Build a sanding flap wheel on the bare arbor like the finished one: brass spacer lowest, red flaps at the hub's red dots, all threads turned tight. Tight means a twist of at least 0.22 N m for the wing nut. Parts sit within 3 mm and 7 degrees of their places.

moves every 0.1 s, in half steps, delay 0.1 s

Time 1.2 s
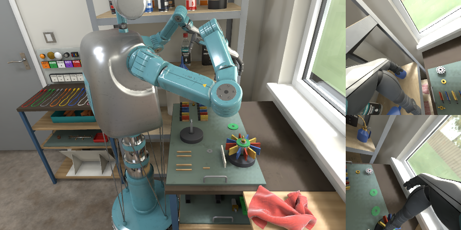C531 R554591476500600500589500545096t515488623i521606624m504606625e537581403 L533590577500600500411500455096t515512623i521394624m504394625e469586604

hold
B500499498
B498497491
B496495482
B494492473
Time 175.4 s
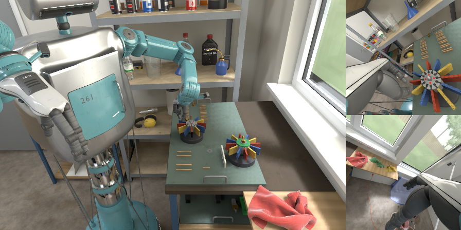C531 R444564336500600500581500441096t515488623i521606624m504606625e378562317 L502647484500600500551500414006t515468624i516438625m507457574e508580527

hold
Lt500501501i499498501
Lt500510502i499487502
Lt500525502i499473502
Lt500534500i499464498
Lt500532497i500470496
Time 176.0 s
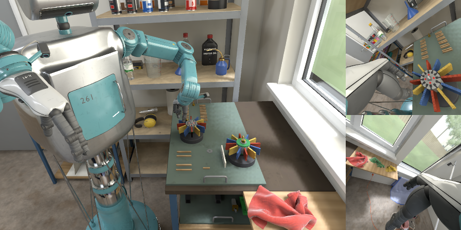C531 R444564336500600500581500441096t515488623i521606624m504606625e378562317 L503648484500600500551500414024t515479626i515424628m507457574e508580527

Lt500521496i501483496
hold
hold
hold
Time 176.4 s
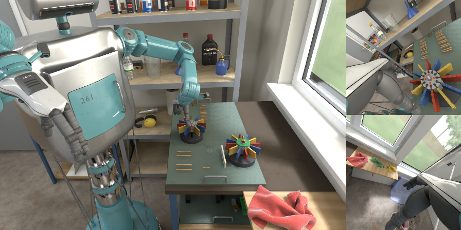C531 R444564336500600500581500441096t515488623i521606624m504606625e379562317 L503648484499600500551500414069t515511623i515397625m507457574e508580527

hold
L509498499500498500500t500490501i500505500
L521496498500496500500t500484501i500510500
L531496496500494500500t500485499i500509500
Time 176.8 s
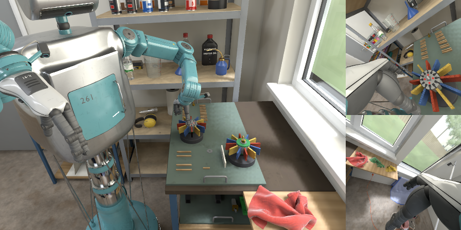C531 R444564336500600500581500441096t515488623i521606624m504606625e379562317 L504647484500600500552500414062t515506624i515403626m507457574e508580527

L538496496500492500500t500490496i500506498e510488493
L550492495500490500500t500495494i500503496e515482487
L560490495500488500500t500498496i500504494e514484485
L566492494500486500500t500498502i500504499e517484479
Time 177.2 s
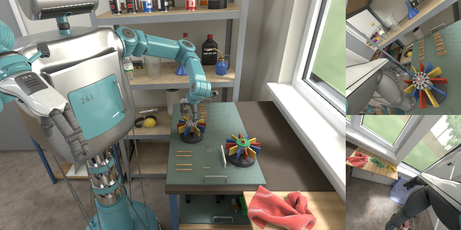C531 R444564336500600500581500441096t515488623i521606624m504606625e379562317 L513646483499600500557500418043t515493619i515412623m507457574e510578525

L570492493500486500500t501501500i500501497e517486476
L566490494500488500500t499500499e517486476
L557492495500488500500t498500498e516486477
L548496496501490497500t500500499
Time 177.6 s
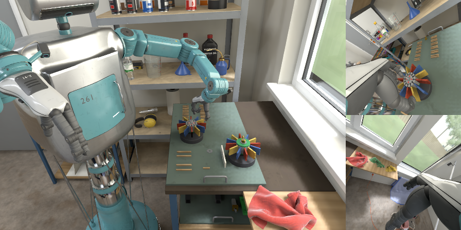C531 R444564336500600500581500441096t515488623i521606624m504606625e379562317 L527644481498600500565501424042t515493619i515415620m507457574e514575520

L538498496501492497500
L525504498
L515510497500498500500
hold
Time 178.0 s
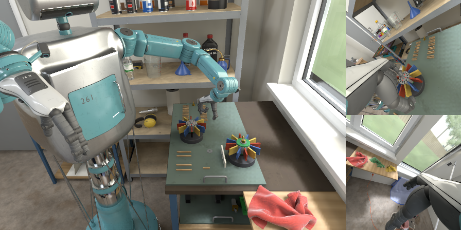C531 R444564336500600500581500441096t515488623i521606624m504606625e379562317 L535644480499600500569501428042t516493619i515414619m507457574e516574516

Lt499500500
hold
hold
hold
R500506500
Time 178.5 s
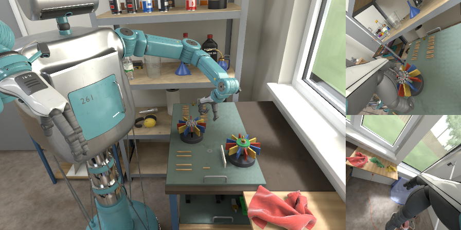C531 R444564336500600500581500441096t515488623i521606624m504606625e379562317 L535645480499600500569501428042t515493619i515414619m507457574e516575515

R500512500e500510500 L501498502e501504504
R500516500e503518498 Le502510506
R502520499e505522497 Le503514508
R502524499e503524498 Le503516508
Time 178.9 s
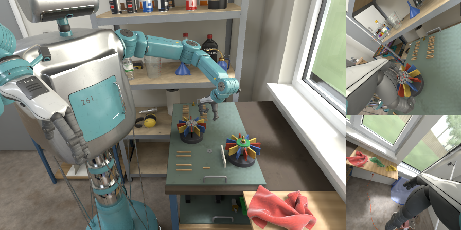C531 R444566336500600500581500441096t515488623i521606624m504606625e379564317 L535645480499600500569501428042t515493619i515414619m507457574e516576516

R500530500e502528496 Le503518508
R500534500e502532496 Le504520509
R500538500e502536496 L500498500e504524509
R500540500e502538496 Le504524509
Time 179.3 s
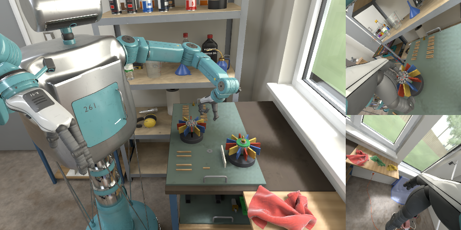C531 R444573336500600500581500441096t515488623i521606624m504606625e379570316 L535645480499600500569500428042t515493619i515414619m507457574e517580517

R500542500e501538494 Le506518508
R500542500e503540493 Le507512507
R500542500e503540493 L500500500500500500500e509506506
R500542500e503540493 L500500500e509504506
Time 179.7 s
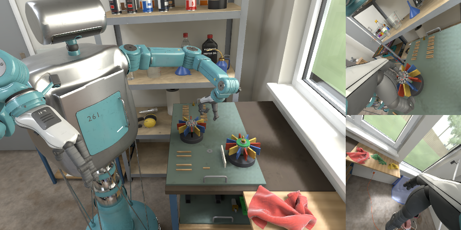C531 R444582336500600500581500441096t515488623i521606624m504606625e379579315 L535645480499600500569500428042t515493619i515414619m507457574e518584519

R500542500e503540493 Le508506504
R500542500e503540493 Le506506505
R500540500e503536493 Le505506504
R500536500e503534493 Le504506502
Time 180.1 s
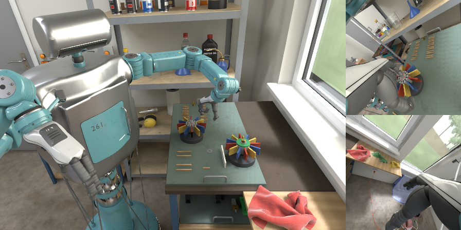C531 R444591336500600500581500441096t515488623i521606624m504606625e380588314 L535645480500600500569500428042t515493619i515414619m507457574e520585520

R500532500e504530495 Le504504502
R500528500e502526496 L500502500e503504501
R500524500e502522496 Le503504501
R500518500e501516497 Le503502501
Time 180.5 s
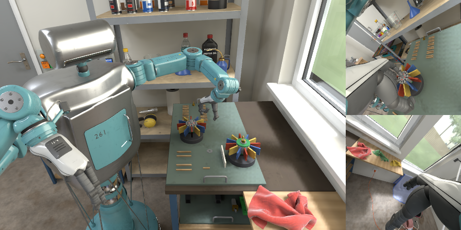C531 R444598336500600500581500441096t515488623i521606624m504606625e380594313 L535645480500600500569500428042t515493619i515414619m507457574e520586521

R498514501e501512497 Le502502499
R498508501e501508497 L500502500
hold
hold
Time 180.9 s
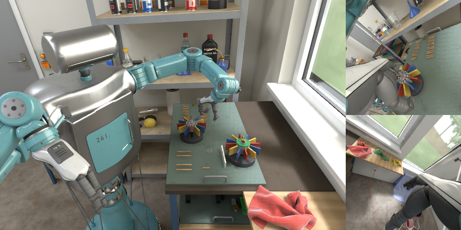C531 R444601336500600500581500441096t515488623i521606624m504606625e381597312 L535645480499600500569500428042t515493619i515414619m507457574e521587521

hold
hold
L516514499500498500500
L532528497500494500500
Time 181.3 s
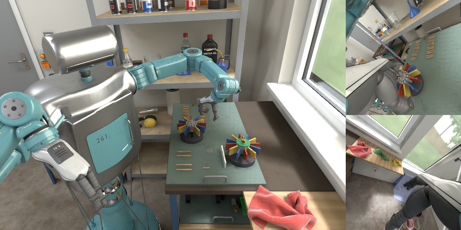C531 R444601336500600500581500441096t515488623i521606624m504606625e381597312 L535645480499600500569500428042t515493619i515414619m507457574e521587521

L550546495500490500500
L568560493500486500500
L582574492502484499500
L588580491501482497500
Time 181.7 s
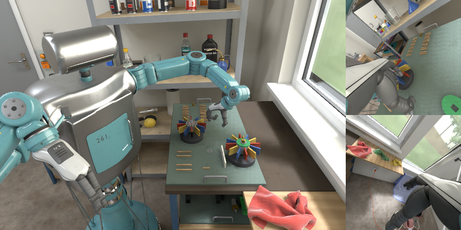C531 R444601336500600500581500441096t515488623i521606624m504606625e381597312 L548656479499600500575501434042t515493619i515414619m507457574e524589514

L584576491501484497500
L573564494499486498500
L554548494499490498500
L535532495501494497500
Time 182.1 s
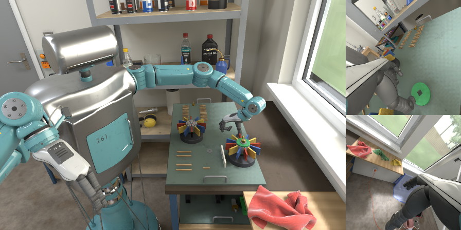C531 R444601336500600500581500441096t515488623i521606624m504606625e381597312 L564671477499600500582501443042t515493619i515414619m507457574e529598497

L519516496501496497500
hold
L503502501
hold
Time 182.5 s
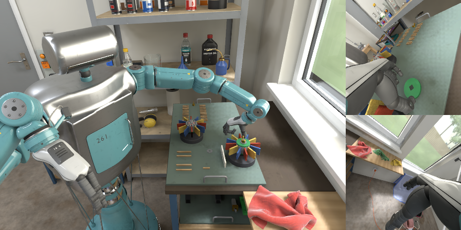C531 R444601336500600500581500441096t515488623i521606624m504606625e381597312 L568674476500600500584500446042t515493619i515414619m507457574e529602489

hold
hold
L500514500
L500528500
L500532500
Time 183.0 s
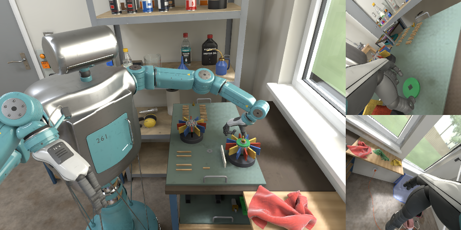C531 R444601336500600500581500441096t515488623i521606624m504606625e381597312 L568676476500600500584500445042t515493619i515414619m507457574e529603489

L500528500
L500518500
L500512500
L500508500
